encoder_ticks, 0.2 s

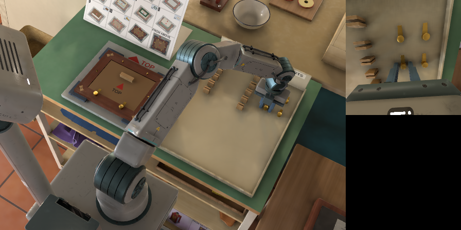R joints 2 63 -37 73 41 55 -45, 646 -238 20, 1 0 -100, -1 -100 0, 25. Torso joints 582. Base. Camera -280 -302 1319, 47 23 -85, 49 -87 4
2071,2770,1630,2883,2513,2679,1531,25,582,0,0,2048

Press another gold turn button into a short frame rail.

2071,2770,1630,2883,2512,2679,1531,0,582,0,0,2048
